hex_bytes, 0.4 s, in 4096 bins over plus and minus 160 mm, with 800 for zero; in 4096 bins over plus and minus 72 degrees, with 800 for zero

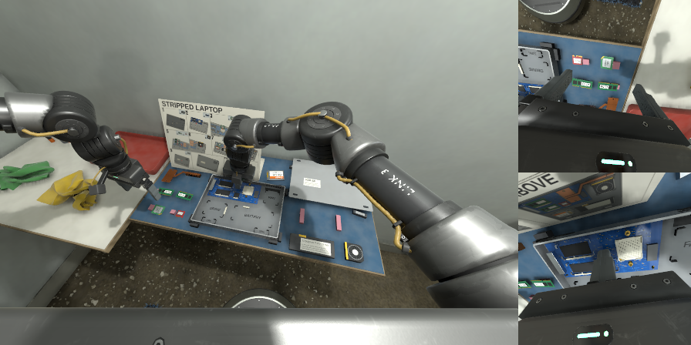R -85 601 430, -13 99 4, 97 13 -20, 0. L -387 497 331, 0 100 0, -95 0 31, 110. Base. Head 0 50. Camera 640, 0 77 64, 100 0 0

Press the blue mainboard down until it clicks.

7F17CE86E8197F6800FEE800800800800800800000800800800800800
